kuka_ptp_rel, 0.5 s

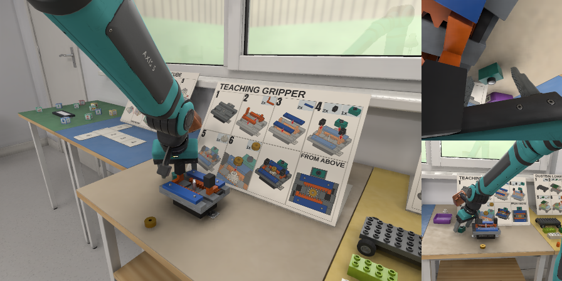R joints -1 -1 129 15 25 -26, 661 37 25, 45 12 -88, -25 97 0, 74. Camera 78 -177 351, 92 19 -35, 20 -98 -1

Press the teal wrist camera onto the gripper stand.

PTP_REL {A1 -0.06, A2 0.05, A3 0.08, A4 -0.49, A5 -0.18, A6 0.94}
GRIP(33.9)
